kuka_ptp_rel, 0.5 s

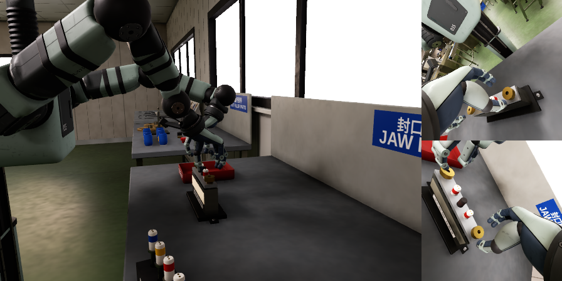R joints 126 28 52 119 44 15 -24, 496 -86 1007, 1 0 -100, 94 34 1, 44, tips 13 11 104, 20 68 105, 5 67 105, -8 34 56. L joints 107 3 24 50 -58 -96 -89, 496 78 1014, -2 0 -100, 94 34 -2, 44, tips 13 -11 104, 19 -67 105, 5 -68 105, -8 -34 56. Torso joints 770. Base. Camera 320 -897 1231, 22 96 -18, 97 -22 -3

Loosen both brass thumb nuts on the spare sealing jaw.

R: PTP_REL {A1 -0.09, A2 0.05, A3 -0.06, A4 0.01, A5 -0.08, A6 0.08, A7 -0.07}
R: GRIP(43.9)
L: PTP_REL {A1 -0.16, A2 -0.13, A3 -0.25, A4 -0.10, A5 0.13, A6 0.21, A7 -0.28}
L: GRIP(43.7)
